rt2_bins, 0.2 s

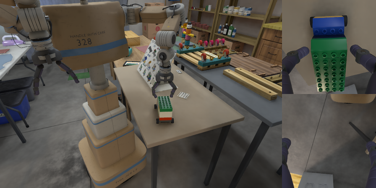R 319 -261 306, 0 0 -100, 0 100 0, 126, tips 0 -74 146, 0 74 147. L 409 219 114, 0 -1 -100, 56 83 -1, 70, tips 0 45 146, 0 -42 146. Base. Camera 953 -291 604, -70 46 -54, 57 82 -3

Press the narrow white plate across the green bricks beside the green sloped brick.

0 128 128 128 128 128 128 0 128 128 128 128 128 128 127 140 146 128 128 139 164 128 120 128 128 136 128 128 128 128
